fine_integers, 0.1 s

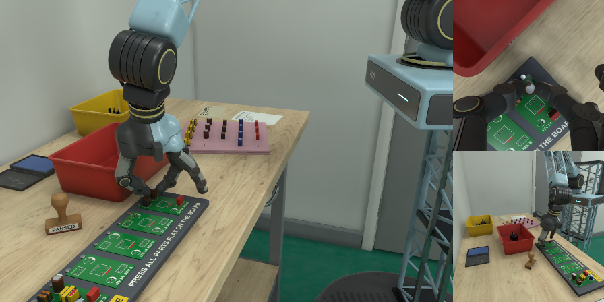R 673 232 45, 7 -29 -96, -90 -42 6, 9, tips 0 -16 175, 30 95 176, 0 16 177, -30 94 176. Camera 507 962 431, 2 -92 -39, -100 -2 0
67294,23177,4496,24697,-15549,3207,864,0,-1599,17487,3034,9493,17591,0,1595,17723,-3034,9446,17623

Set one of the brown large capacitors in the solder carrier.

67300,23184,3798,24699,-15525,3198,0,0,494,16529,3034,9583,17607,0,-1679,15963,-3034,9508,17602
